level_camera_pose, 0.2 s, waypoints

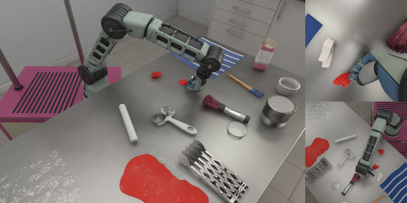R 185 674 799, -54 57 62, 37 82 -43, 0, tips 13 29 104, 18 40 105, 3 39 105, -11 38 102, -23 40 92. Camera 697, 0 71 71, 100 0 0
R546669450446557562537582457000t500500500i500500500m500500500r500500500l500500500

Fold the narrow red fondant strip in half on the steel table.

R546668450t500505499i499500500m500503500r500504500l499504500
